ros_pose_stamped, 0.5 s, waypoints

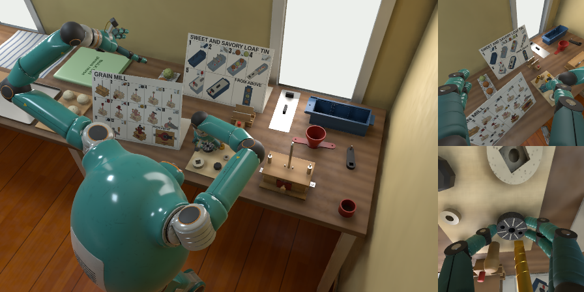R 454 146 32, 22 13 -97, -39 92 4, 43, tips 0 -30 145, 12 29 146, -12 30 146. L 341 366 512, 79 -7 -61, -22 -96 -18, 126, tips 0 75 145, 12 -74 147, -12 -74 147. Base. Camera -245 -669 1338, 43 46 -77, 69 -72 -4
right_pose: {position: {x: 0.4539, y: 0.1461, z: 0.0317}, orientation: {x: -0.194, y: 0.973, z: 0.042, w: 0.120}}
right_gripper: {position: 0.0427}
right_thumb: {thumb_x: 0.0000, thumb_y: -0.0302, thumb_z: 0.1453}
right_index: {index_x: 0.0115, index_y: 0.0293, index_z: 0.1463}
right_middle: {middle_x: -0.0115, middle_y: 0.0299, middle_z: 0.1464}
left_pose: {position: {x: 0.3413, y: 0.3656, z: 0.5117}, orientation: {x: -0.887, y: 0.142, z: -0.439, w: 0.032}}
left_gripper: {position: 0.1261}
left_thumb: {thumb_x: 0.0000, thumb_y: 0.0751, thumb_z: 0.1454}
left_index: {index_x: 0.0115, index_y: -0.0741, index_z: 0.1465}
left_middle: {middle_x: -0.0115, middle_y: -0.0741, middle_z: 0.1465}
base: {forward: 0.0000, left: 0.0000, turn_left: 0.000}

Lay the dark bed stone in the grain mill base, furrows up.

right_pose: {position: {x: 0.4536, y: 0.1461, z: 0.0675}, orientation: {x: -0.200, y: 0.971, z: 0.042, w: 0.120}}
right_gripper: {position: 0.0276}
right_thumb: {thumb_x: 0.0000, thumb_y: -0.0206, thumb_z: 0.1428}
right_index: {index_x: 0.0115, index_y: 0.0213, index_z: 0.1446}
right_middle: {middle_x: -0.0115, middle_y: 0.0219, middle_z: 0.1446}
left_pose: {position: {x: 0.3409, y: 0.3655, z: 0.5121}, orientation: {x: -0.884, y: 0.142, z: -0.444, w: 0.033}}
base: {forward: 0.0002, left: 0.0003, turn_left: 0.000}
